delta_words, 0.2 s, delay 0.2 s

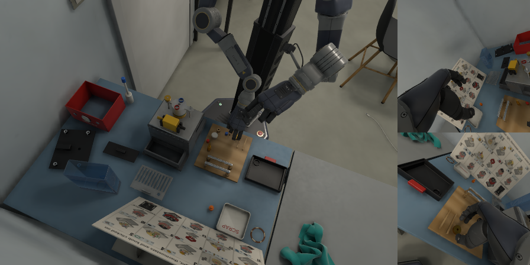R 211 1009 554, 0 100 0, -38 0 -93, 34, tips 14 23 125, 24 71 126, 7 71 125, -10 40 66, -21 39 60. L 197 655 416, -23 97 -12, 85 26 45, 64, tips 15 -7 125, 24 -86 126, 7 -86 126, -10 -41 66, -21 -39 59. Base. Camera 1068, 3 88 48, 100 -4 0

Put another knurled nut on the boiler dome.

R left 1 down 5 tipaway 0 close 1t500500500i500500500m500500500r500500500l500500500 L right 0t500500500i500500500m500499500r500500499l500500500 B500500500
